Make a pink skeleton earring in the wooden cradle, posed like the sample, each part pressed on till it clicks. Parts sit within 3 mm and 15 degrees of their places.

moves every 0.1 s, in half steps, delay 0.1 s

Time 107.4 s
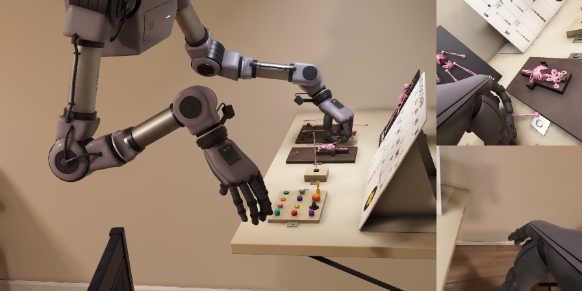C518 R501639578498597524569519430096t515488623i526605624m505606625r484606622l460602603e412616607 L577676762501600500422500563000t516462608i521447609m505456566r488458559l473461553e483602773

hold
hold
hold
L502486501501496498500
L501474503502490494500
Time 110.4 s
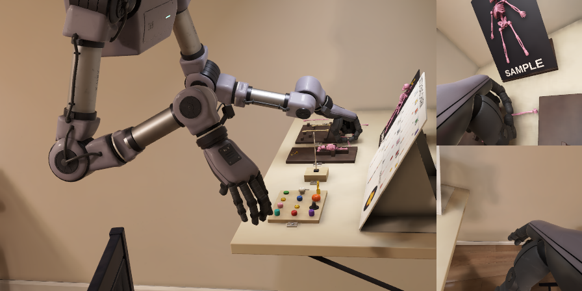C518 R501639578498597524569519430096t515488623i526605624m505606625r484606622l460602603e412616607 L584679766508600503407509464000t515461608i521447610m505456567r488458559l473461554e478614754

hold
L498502499
hold
hold
hold
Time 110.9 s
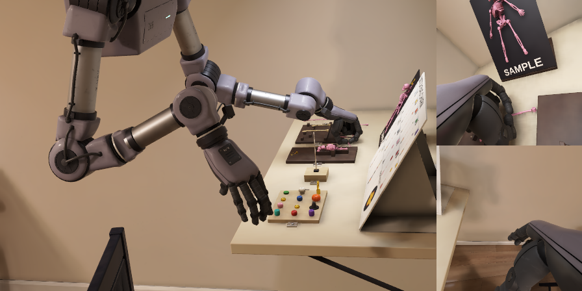C518 R501639578498597524569519430096t515488623i526605624m505606625r484606622l460602603e412616607 L585679766508600503407509465000t515462608i521448610m505456567r488458560l473461554e478614753

Li500502499
Lt500500499i500501500
Lt500501500i500499500
hold
Lt500502500i500498500
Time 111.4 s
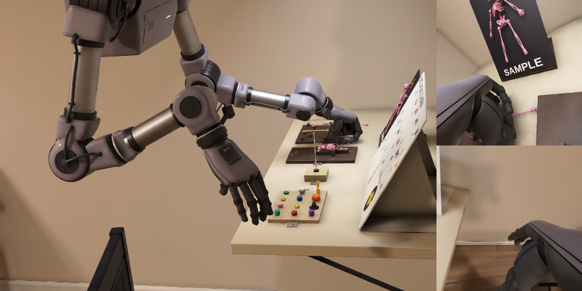C518 R501639578498597524569519430096t515488623i526605624m505606625r484606622l460602603e412616607 L584679766508600503407509465000t515462608i521447610m505456567r488458560l473461554e478614753

Li500498500
Lt500505500i500494500m500500501r500500501l500500501
Li500493500m500500504r500501503l500501503
Lm500501505r500501504l500501504
Lt500501501m500500504r500501504l500501504
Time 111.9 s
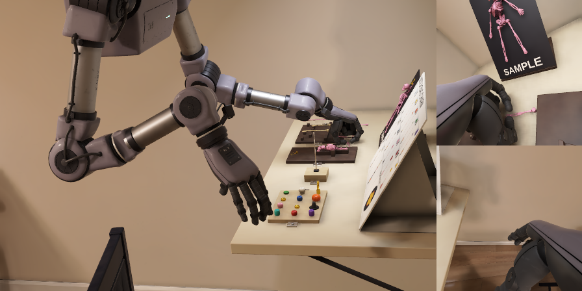C518 R501639578498597524569519430096t515488623i526605624m505606625r484606622l460602603e412616607 L584680765508600503407509465003t515467608i522441609m505456569r488459561l473461555e478614753

Lm500500503
hold
hold
Lt501501500r500500501
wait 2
L500492500
L500482500
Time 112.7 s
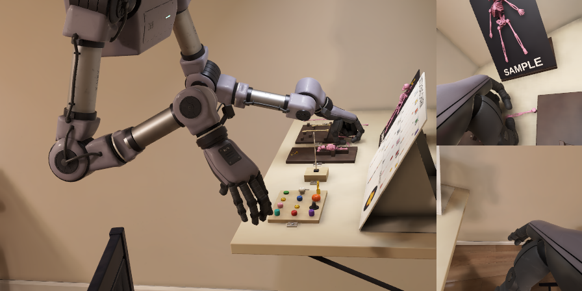C518 R501639578498597524569519430096t515488623i526605624m505606625r484606622l460602603e412616607 L584679765508600503407509465006t516468608i522439610m505456574r489460566l473462559e478614753

L500462500501504496500
L500446500503512492500
L498456499506526487500
L499476497508540488500
L499500497502538501500
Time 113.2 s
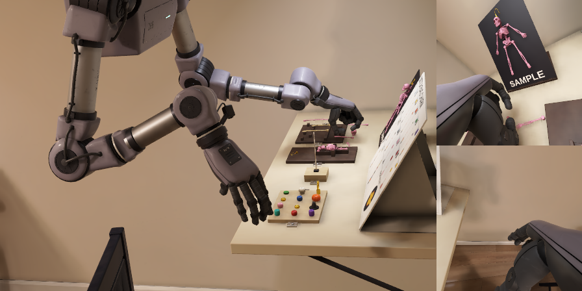C518 R501639578498597524569519430096t515488623i526605624m505606625r484606622l460602603e412616607 L584669765515599505404516478006t516468608i522439610m505456574r489460566l473462559e474612759

L502514501496528513500
L504524499494518513500
L503530499495512509500
L498520499
L500506500
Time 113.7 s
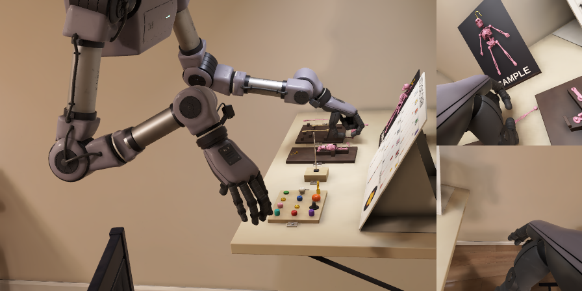C518 R501639578498597524569519430096t515488623i526605624m505606625r484606622l460602603e412616607 L584675765509600500400509499006t516468608i522439610m505456574r489460566l473462559e477609763

hold
L500500500
L501502498500498500500
L500510494502486501500
L502518488502474501500
L502520488500480500500
